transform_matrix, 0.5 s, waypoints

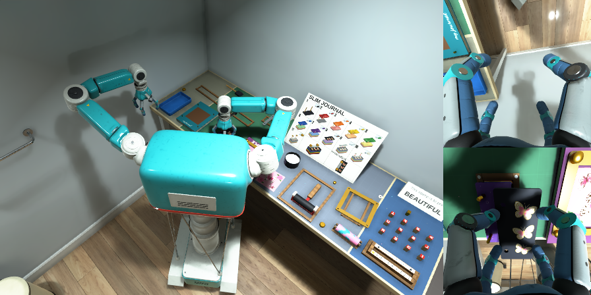R 356 -76 94, 1 0 -100, -99 -14 -1, 69, tips 0 -40 123, 43 0 124, 0 42 124, -43 0 123. L 404 343 208, 0 0 -100, -100 1 1, 93, tips 0 53 123, 53 0 124, 0 -53 123, -54 0 123. Base. Camera -628 -184 1194, 63 8 -77, 12 -99 -1
right matrix: 0.138 -0.990 0.008 0.356 -0.990 -0.138 -0.003 -0.076 0.004 -0.007 -1.000 0.094; gripper: 0.069; thumb: 0.000 -0.040 0.123; index: 0.043 0.000 0.124; middle: 0.000 0.042 0.124; ring: -0.043 0.000 0.123
left matrix: -0.010 -1.000 -0.005 0.404 -1.000 0.010 0.002 0.343 -0.002 0.005 -1.000 0.208; gripper: 0.093; thumb: 0.000 0.053 0.123; index: 0.053 0.000 0.124; middle: 0.000 -0.053 0.123; ring: -0.054 0.000 0.123
base: 0.000 0.000 0.000

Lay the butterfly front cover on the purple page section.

right matrix: 0.141 -0.990 0.007 0.380 -0.990 -0.141 -0.004 -0.048 0.005 -0.007 -1.000 0.085; gripper: 0.054; thumb: 0.000 -0.012 0.114; index: 0.004 0.000 0.109; middle: 0.000 0.003 0.109; ring: -0.004 0.000 0.108
left matrix: -0.012 -1.000 -0.002 0.404 -1.000 0.012 0.002 0.342 -0.002 0.002 -1.000 0.208; thumb: 0.000 0.054 0.123; index: 0.054 0.000 0.124; middle: 0.000 -0.054 0.123
base: -0.001 0.000 0.000
